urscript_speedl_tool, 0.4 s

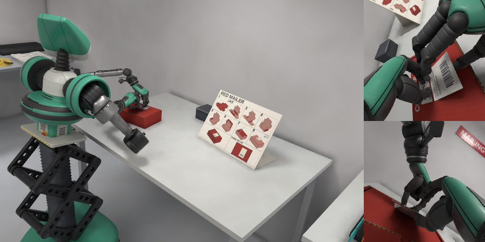R -233 730 1816, 47 58 67, 34 -82 47, 37, tips 15 17 124, 24 69 125, 6 69 125, -10 40 65, -22 39 57. L -207 769 1869, 1 100 0, -92 1 40, 12, tips 15 -33 124, 23 -60 125, 7 -60 125, -10 -40 66, -21 -39 60. Base. Camera 858, 3 42 91, 100 -6 0

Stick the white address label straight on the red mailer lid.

speedl(in_tool([0.000, -0.015, -0.022, 0.00, 0.00, 0.00]), a=5) # right
rq_move(171) # right
set_thumb([-0.002, 0.010, 0.001]) # right
set_index([0.000, 0.000, 0.000]) # right
set_middle([0.000, 0.000, 0.000]) # right
set_ring([0.000, -0.001, 0.003]) # right
set_little([-0.002, 0.000, 0.008]) # right
speedl(in_tool([0.000, 0.000, 0.000, 0.00, 0.00, 0.00]), a=5) # left
rq_move(212) # left
set_thumb([0.000, 0.000, 0.000]) # left
set_index([0.000, 0.000, 0.000]) # left
set_middle([0.000, 0.000, 0.000]) # left
set_ring([0.000, 0.000, 0.000]) # left
set_little([0.000, 0.000, 0.000]) # left
set_base([0.000, 0.000, 0.000])
